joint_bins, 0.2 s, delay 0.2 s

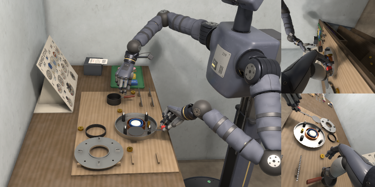R joints 91 68 -108 113 88 -38 -7, 486 -228 971, 0 0 -100, 62 78 0, 35, tips 15 22 124, 23 72 125, 6 71 125, -10 40 66, -21 39 60. L joints 7 47 -36 139 43 -55 -53, 383 91 947, 64 -9 -76, 14 99 0, 9, tips 15 -36 124, 24 -60 125, 6 -60 125, -10 -42 56, -22 -42 51. Torso joints 756. Base. Camera 798 1145 1732, -24 -84 -48, -97 24 5

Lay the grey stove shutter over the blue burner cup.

128 128 128 128 128 128 129 91 128 128 128 128 128 128 128 128 128 128 128 128 128 128 128 130 100 107 124 97 113 135 0 128 128 128 128 128 128 128 128 128 128 128 128 128 128 128 128 128 128 128
